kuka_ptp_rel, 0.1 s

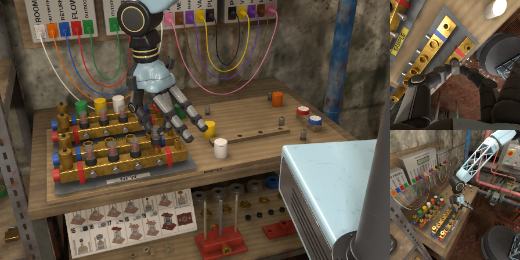R joints -14 52 36 96 -39 48 -163, 607 424 135, -3 -5 -100, -63 -77 5, 15, tips 0 -19 175, 30 126 155, 0 19 177, -30 126 155. Torso joints 589. Camera -328 396 630, 88 -7 -48, -9 -100 -2

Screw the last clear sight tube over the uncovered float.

PTP_REL {A1 -0.05, A2 0.20, A3 -0.12, A4 -0.01, A5 -0.13, A6 -0.18, A7 0.07}
GRIP(0.3)
